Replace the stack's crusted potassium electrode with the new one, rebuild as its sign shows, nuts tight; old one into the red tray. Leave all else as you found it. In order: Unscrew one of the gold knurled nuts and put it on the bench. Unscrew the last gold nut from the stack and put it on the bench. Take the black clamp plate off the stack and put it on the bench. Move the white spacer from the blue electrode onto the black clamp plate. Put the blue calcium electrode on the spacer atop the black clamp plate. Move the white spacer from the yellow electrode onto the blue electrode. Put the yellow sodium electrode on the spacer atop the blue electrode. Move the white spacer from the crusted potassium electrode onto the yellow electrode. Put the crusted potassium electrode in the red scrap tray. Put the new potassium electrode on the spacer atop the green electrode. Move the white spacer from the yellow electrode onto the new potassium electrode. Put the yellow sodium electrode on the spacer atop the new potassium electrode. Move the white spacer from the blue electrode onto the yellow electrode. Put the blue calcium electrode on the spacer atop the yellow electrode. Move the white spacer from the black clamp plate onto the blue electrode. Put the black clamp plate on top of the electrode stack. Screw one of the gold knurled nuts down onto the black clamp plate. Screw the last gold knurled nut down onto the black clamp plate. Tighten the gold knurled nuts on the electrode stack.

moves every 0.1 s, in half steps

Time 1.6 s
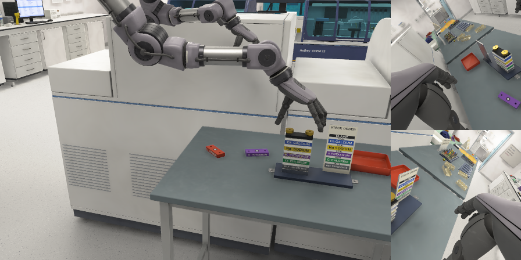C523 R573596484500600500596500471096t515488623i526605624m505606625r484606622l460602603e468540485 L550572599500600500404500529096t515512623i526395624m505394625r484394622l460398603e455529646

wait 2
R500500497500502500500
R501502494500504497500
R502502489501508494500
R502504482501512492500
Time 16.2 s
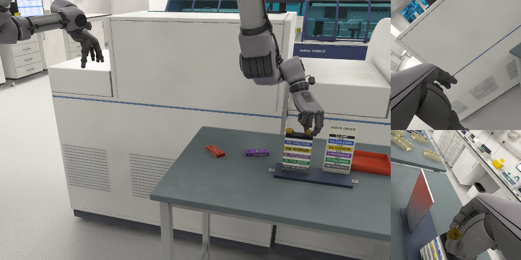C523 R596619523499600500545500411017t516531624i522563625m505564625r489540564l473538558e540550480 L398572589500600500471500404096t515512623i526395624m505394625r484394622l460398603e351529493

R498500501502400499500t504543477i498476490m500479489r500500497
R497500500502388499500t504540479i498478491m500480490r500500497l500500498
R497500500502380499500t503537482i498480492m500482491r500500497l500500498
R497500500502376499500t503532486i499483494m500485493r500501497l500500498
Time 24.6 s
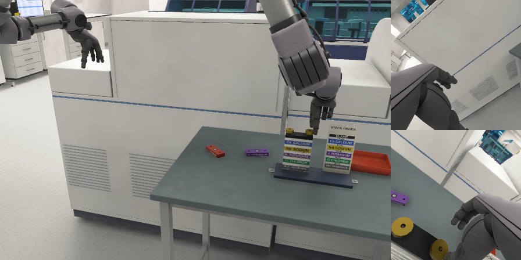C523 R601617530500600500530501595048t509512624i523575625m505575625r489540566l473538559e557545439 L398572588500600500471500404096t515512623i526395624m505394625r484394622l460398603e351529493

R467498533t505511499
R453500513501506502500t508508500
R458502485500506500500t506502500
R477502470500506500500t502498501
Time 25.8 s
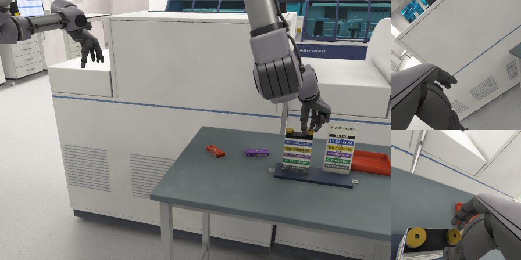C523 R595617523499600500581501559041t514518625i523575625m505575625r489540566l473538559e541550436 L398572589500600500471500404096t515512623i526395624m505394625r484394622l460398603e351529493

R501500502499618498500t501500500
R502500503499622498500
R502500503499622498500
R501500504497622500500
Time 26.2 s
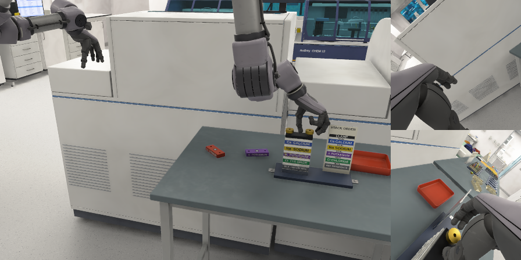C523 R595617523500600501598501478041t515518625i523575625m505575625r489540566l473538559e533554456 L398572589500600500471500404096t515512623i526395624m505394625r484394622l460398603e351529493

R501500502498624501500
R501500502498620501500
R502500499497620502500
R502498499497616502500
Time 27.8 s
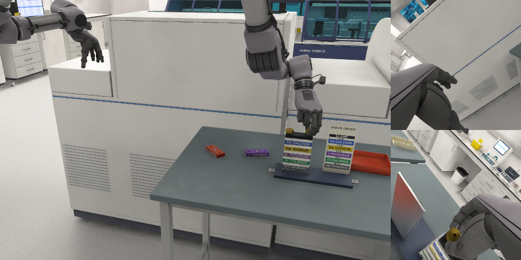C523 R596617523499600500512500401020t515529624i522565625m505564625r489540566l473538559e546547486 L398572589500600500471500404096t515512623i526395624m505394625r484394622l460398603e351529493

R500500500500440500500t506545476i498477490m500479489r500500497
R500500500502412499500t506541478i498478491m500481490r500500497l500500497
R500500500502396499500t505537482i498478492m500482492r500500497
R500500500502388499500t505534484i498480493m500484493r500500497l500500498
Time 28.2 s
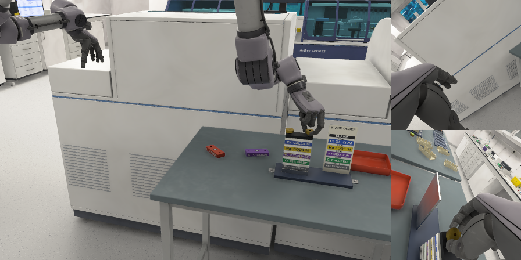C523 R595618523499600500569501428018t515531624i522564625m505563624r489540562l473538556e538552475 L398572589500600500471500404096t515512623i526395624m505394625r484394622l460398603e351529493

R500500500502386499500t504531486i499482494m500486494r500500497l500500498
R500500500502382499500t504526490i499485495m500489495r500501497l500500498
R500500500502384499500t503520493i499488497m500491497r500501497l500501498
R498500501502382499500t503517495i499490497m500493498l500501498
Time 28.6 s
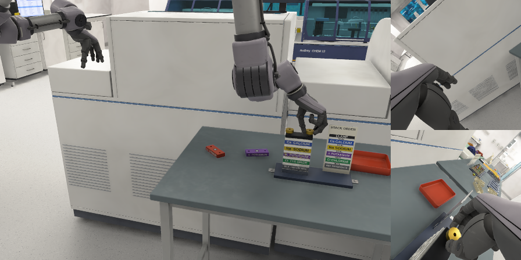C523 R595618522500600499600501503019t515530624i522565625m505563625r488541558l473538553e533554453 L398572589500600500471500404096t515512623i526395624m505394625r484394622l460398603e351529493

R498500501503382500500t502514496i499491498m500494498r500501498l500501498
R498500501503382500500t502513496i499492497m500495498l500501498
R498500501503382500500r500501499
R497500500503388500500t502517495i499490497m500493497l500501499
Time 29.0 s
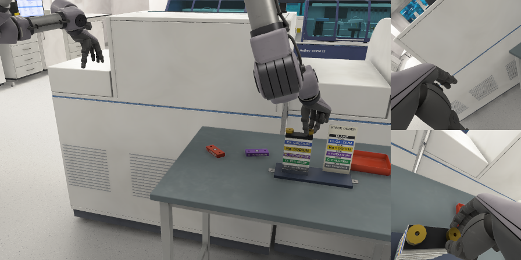C523 R595618522500600499563500577020t515529624i522565625m505563625r488542556l472539551e543549435 L398572589500600500471500404096t515512623i526395624m505394625r484394622l460398603e351529493

R497500500501394502500t503524492i499486496m500490496
R498500501501402502500t504530488i499483494m500487494
R497500500501404502500m500487495
R497500500501402502500t504529489i499484495m500488495
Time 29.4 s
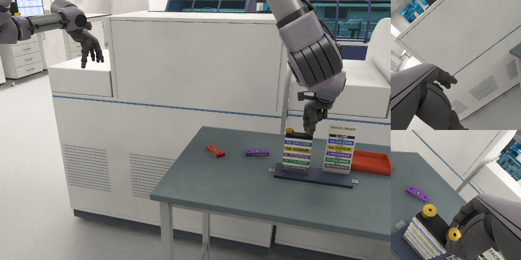C523 R595618522501600500497500600018t515530624i522564625m505563624r488542556l472540551e560540431 L398572589500600500471500404096t515512623i526395624m505394625r484394622l460398603e351529493

R497500500500398503500t504528489
R497500500500396503500t504527490i499485495m500489496
R499500498500392503500t503524491i499486495m500491496
R499500498500386503500t503522493i499487496m500492497
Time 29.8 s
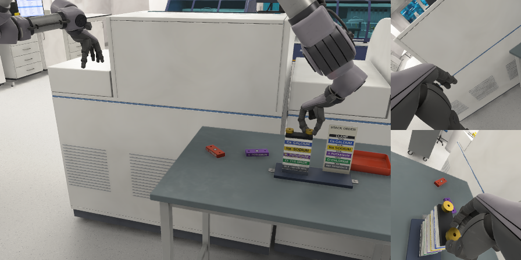C523 R596617522501600500429500570018t515530624i522564625m505563625r488542556l472540551e572537444 L398572589500600500471500404096t515512623i526395624m505394625r484394622l460398603e351529493

R499500498498382501500t503519494i499489497m500493497
R499500498498384501500t502518495
R499500498498384501500t502517495i499489497m500494498
R499500498497384500500t502516495
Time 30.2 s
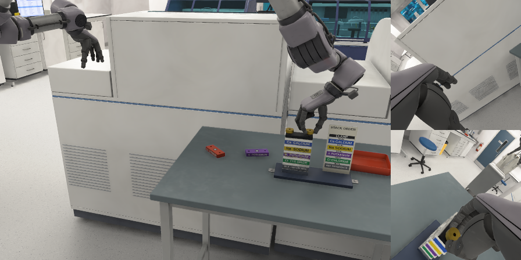C523 R596617522499600502400499495019t516530624i522565626m505563625r488542556l472540551e570539470 L398572589500600500471500404096t515512623i526395624m505394625r484394622l460398603e352529493

R499500498496396498500t502515496i499490497m500494498
R497500500496416498500t501514496
R499498498497446500500
R499494498497476500500m500495498
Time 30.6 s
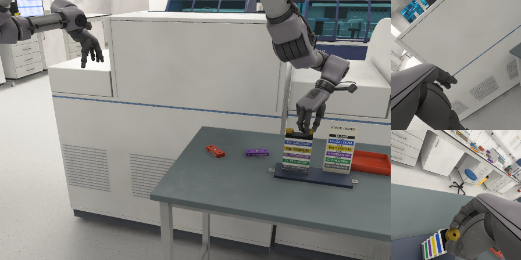C523 R596617522499600501416500446019t515529624i522564625m505563625r488543556l472540551e564539486 L398572589500600500471500404096t515512623i526395624m505394625r484394622l460398603e351529493

R499494498t501512497i499492498m500496499
Rt501510497i499493498m500497499
hold
hold
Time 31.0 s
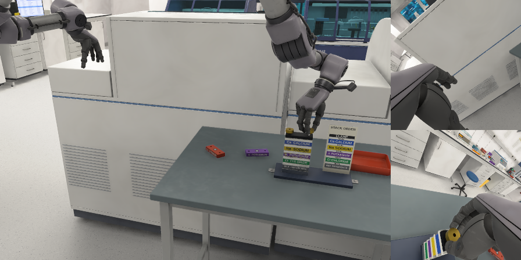C523 R596616522499600500416500445020t515529624i522564625m505563625r488542556l472540551e563539486 L398572589500600500471500404096t515512623i526395624m505394625r484394622l460398603e351529493

R500498500499502498500t502512497m500496498
R500492500500512500500t502514496i499492498m500495498
R500486497500526500500t502515496i499491498
R504480488500548500500t502517495i499490497m500495498
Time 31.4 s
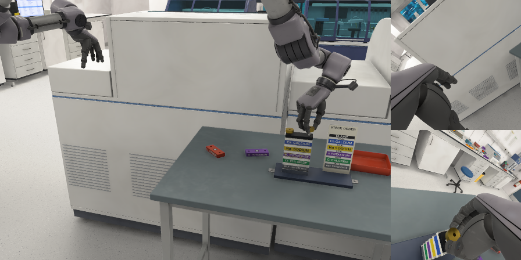C523 R596614522500600500410500457019t516529624i522564626m505563625r488543556l472540551e564539483 L398572589500600500471500404096t515512623i526395624m505394625r484394622l460398603e351529493

R504482478500564500500t502515496
R505494455500574500500t502517496m500494498
R507510437501580502500t502518495i499489497
R508526424501588502500t502520494i499488496m500493497
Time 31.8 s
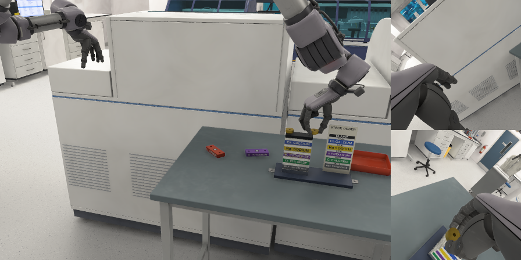C523 R597614512500600500401500510019t516529625i522564626m505563625r488543556l472540551e572538460 L398572589500600500471500404096t515512623i526395624m505394625r484394622l460398603e351529493

R510538420501598502500t502517495i499490497m500494498
R508548424501602502500t501515496i499491497m500495498
R508558428501604502500t501513496m500496498
R506568439503598500500t501512496i499492497
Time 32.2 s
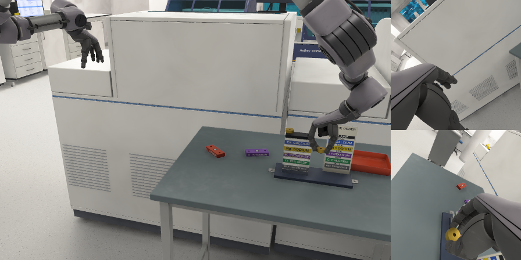C523 R598625497499600499432500573019t515529624i522564625m505563625r488543556l472540551e576530434 L398572589500600500471500404096t515512623i526395624m505394625r484394622l460398603e351529493

R506578449502594499500t502512497
R504582461502586499500t502516495i499491497m500495498
R504582471502578499500t503523492i499487496m500492497
R502582479500570497500t503526490i499485495m500490496
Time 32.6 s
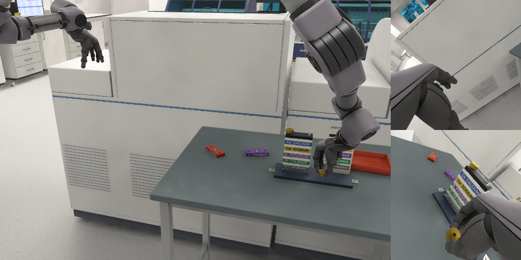C523 R599641489499600500484499599019t515530624i522564625m505563625r488543556l472540551e568533426 L398572589500600500471500404096t515512623i526395624m505394625r484394622l460398603e351529493

R501580487499562498500
R501572494499550498500t503525491
R502560496500538497500
R500542497500524497500
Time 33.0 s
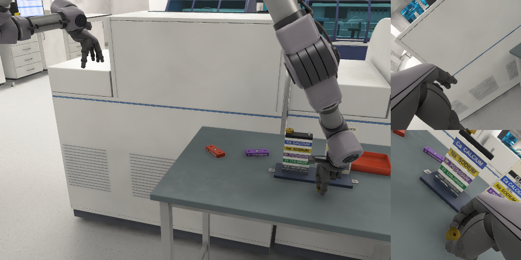C523 R599655488499600501518499598018t515530624i522564625m505563625r488543556l472540551e559542433 L398572589500600500471500404096t515512623i526395624m505394625r484394622l460398603e351529493

R499524498499510498500t503523492
R500510500t503522493i499486496m500491497
Rt502515496i499490497m500495498r500501499
Rt502514496
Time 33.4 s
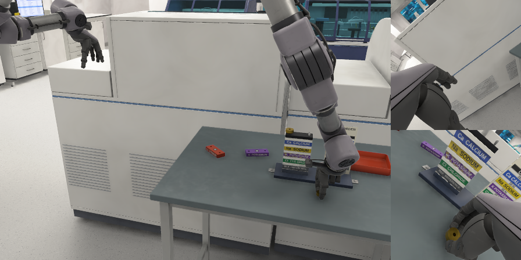C523 R599657488500600500520500598019t515529624i522564625m505563625r488543555l472540551e558543436 L398572589500600500471500404096t515512623i526395624m505394625r484394622l460398603e351529493

Rt501513496i499491497m500496498
Rt501510497i499493498m500497499
Rt500503500i500498500m500499500
Rt501500500i500501500m500500501
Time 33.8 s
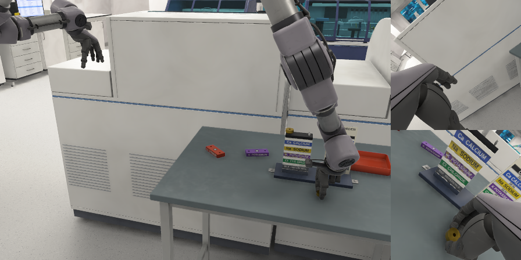C523 R599657488500600500520500598021t515528625i522565626m505563625r488543555l472540551e558543436 L398572589500600500471500404096t515512623i526395624m505394625r484394622l460398603e351529493

Rt501500500m500501500
Rt500500499i500501500
Rt500499500i500501500m500501499
Rt500497500i500503500m500503500
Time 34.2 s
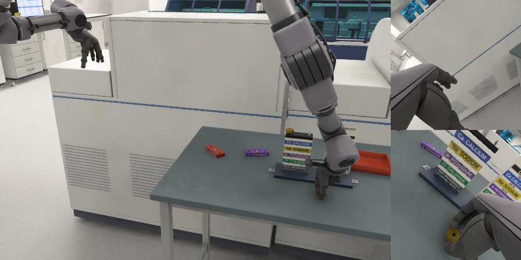C523 R599657488500600500520500598024t516527624i522567626m505565625r488543555l472540551e558543436 L398572589500600500471500404096t515512623i526395624m505394625r484394622l460398603e351529493

R502488499t500494500i501506500m500507500r500498503l500499502
R502472499t499492500i501509500m500510500r500497506l501498505
R502454499500502500500t499493500m500508500r500498507l501498506
R500440503500504500500m500505500r500499506l500499505
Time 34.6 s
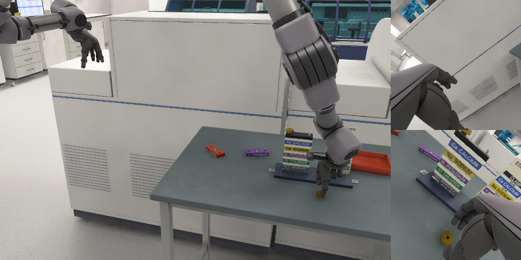C523 R599650488500600500521500598042t515519624i523576626m505575625r489541562l473538556e557541429 L398572589500600500471500404096t515512623i526395624m505394625r484394622l460398603e351529493

R496430508500510500500r500499505l500500504
R494428512500516500500
R490430517500524500500r500500502
R491434521500532500500
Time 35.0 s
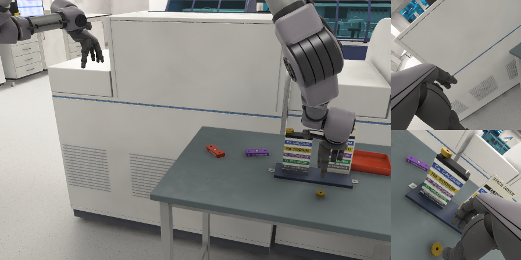C523 R598636490499600499533501594044t515517624i523576626m505576625r489540566l473538559e555537417 L398572589500600500471500404096t515512623i526395624m505394625r484394622l460398603e351529493

R486440529502540499500
R482442534502550499500
R479448539500558500500
R476448553500576500500
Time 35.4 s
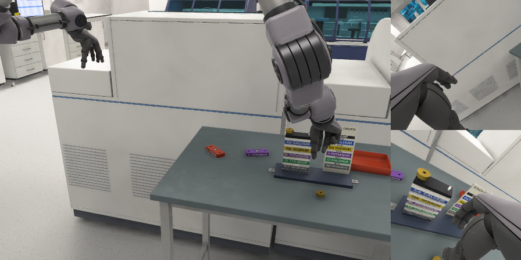C523 R594624498499600499565501576044t515517624i523576626m505576625r489540566l473538559e548537414 L398572589500600500471500404096t515512623i526395624m505394625r484394622l460398603e351529493

R472450564502592499500
R468456569502600499500
R468466569500600500500
R467474572498600501500
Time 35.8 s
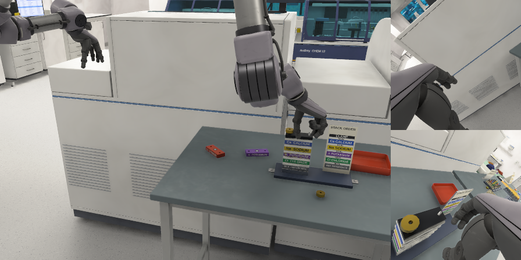C523 R588615512500600501599500515044t515517624i523576626m505576625r489540566l473538559e532550430 L398572589500600500471500404096t515512623i526395624m505394625r484394622l460398603e351529493

R465480571498600501500
R465484566497596500500
R471490559496592501500
R477502548497594502500
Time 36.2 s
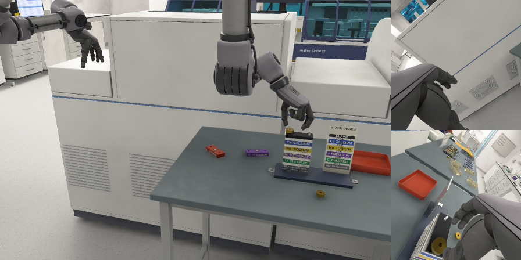C523 R582612525500600501585500448044t515517624i523576626m505576625r489540566l473538559e523555461 L398572589500600500471500404096t515512623i526395624m505394625r484394622l460398603e352529493

R486514532498594501500
R492526513498592501500
R496530505500584503500
R500524500498566501500
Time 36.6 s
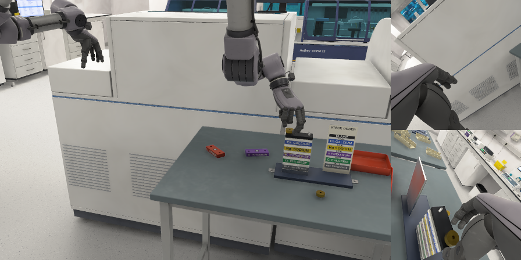C523 R581617527500600500538500408044t515517624i523576626m505576625r489540566l473538559e529552481 L398572589500600500471500404096t515512623i526395624m505394625r484394622l460398603e351529493

R500514500498540501500
R497506500500518503500
R500502500501506502500
hold
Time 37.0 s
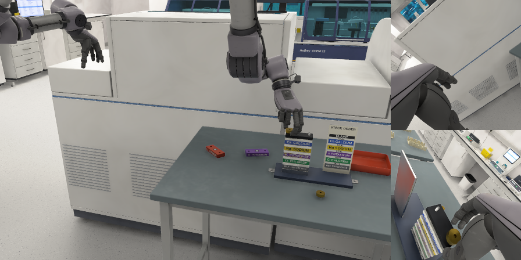C523 R580618527500600500526500403044t515517624i523576626m505576625r489540566l473538559e533550485 L398572589500600500471500404096t515512623i526395624m505394625r484394622l460398603e351529493

hold
Rt500502500i500497500m500498500
R501500502t500506500i499494500m500495500
R500502503500498500500t500509500i499491500m500492500
Rt500511500i499490500m500490500
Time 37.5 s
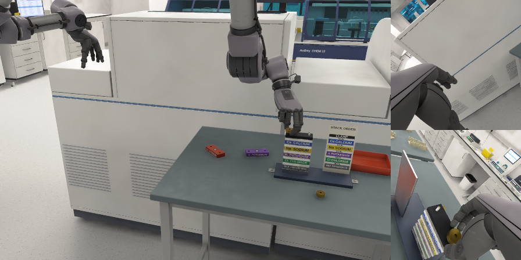C523 R580618528500600500527500404030t515524624i522569626m505570625r489540566l473538559e533550485 L398572589500600500471500404096t515512623i526395624m505394625r484394622l460398603e351529493

R498500501499498498500t500510500i499494500m500490500
R500500500499494498500t500504500i499494500m500495500
R500500500500482500500t501508497i500494498m500496498
R500500500500466500500t503529488i499485494m500486493r500500497l500500498
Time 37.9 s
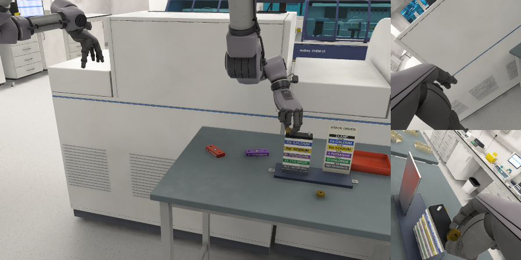C523 R580618528500600500535500406019t515529624i522563625m505565625r489540566l473538559e532551484 L398572589500600500471500404096t515512623i526395624m505394625r484394622l460398603e351529493

R498500501500444500500t505538481i498481492m500482491
R498500501500422500500t503530487i499485495m500486494r500500497l500500497
R498500501500402500500t503534484i499482493m500483492r500500497
R498500501500392500500t503536482i498480492m500481491l500500498
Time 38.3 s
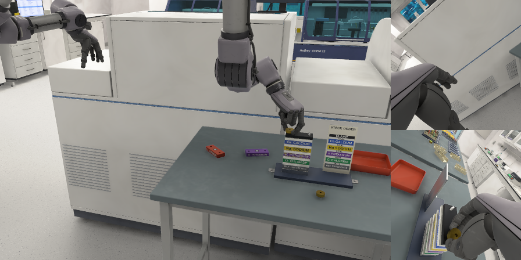C523 R580619528500600499581500442017t517532624i522563625m505564625r489540562l473538556e524554474 L398572589500600500471500404096t515512623i526395624m505394625r484394622l460398603e351529493

R497500500502384499500t503537481r500500497l500500498
R499500498503384500500t502534484i499482493m500483492r500501497l500500498
R499498498503386500500t501532486i499483494m500484493l500501498
R499498498502386499500t501529487i499484494m500485493r500501497l500501498
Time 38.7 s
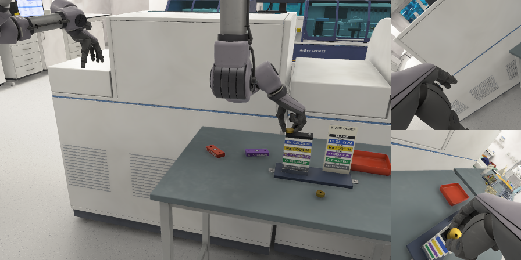C523 R579618528500600499598500520017t516531624i522563625m505564625r488541558l473539554e520555453 L398572589500600500471500404096t515512623i526395624m505394625r484394622l460398603e351529493

R499500498502386499500t501527489i499486495m500486494l500501498
R500500497501384502500t501525490i499487496m500487495r500501498l500501498
R500498497501384502500t500524491i499488496m500488495r500501499
R500498497501386502500t500524491r500501499l500501499
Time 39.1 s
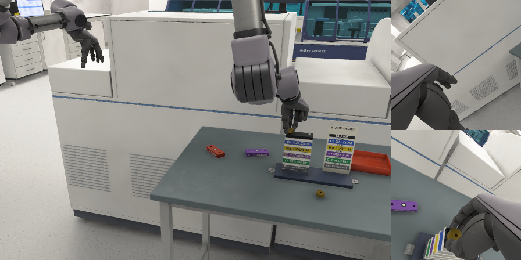C523 R579618527501600499550501586017t516531624i522563625m505564625r488542556l472540551e531552437 L398572589500600500471500404096t515512623i526395624m505394625r484394622l460398603e351529493

R503500498501386502500
R503500498501386502500
R503498498501382502500t501526490i499487496
R503498498500384503500t501528488i499486495m500487494
